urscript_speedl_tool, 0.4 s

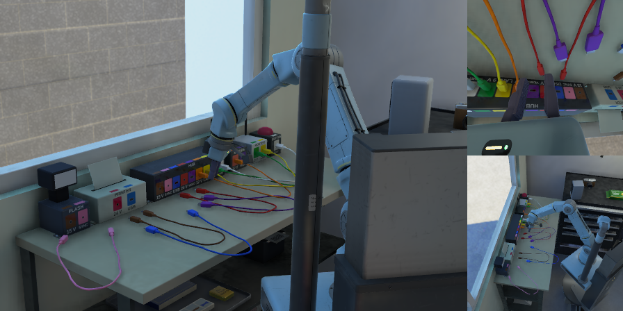R -53 586 1720, -24 97 6, -24 0 -97, 27. Base. Camera 651, 0 29 96, 100 -1 0

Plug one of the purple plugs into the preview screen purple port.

speedl(in_tool([0.038, 0.095, 0.012, -0.09, -0.02, -0.36]), a=5)
rq_move(158)
set_base([0.000, 0.000, 0.000])
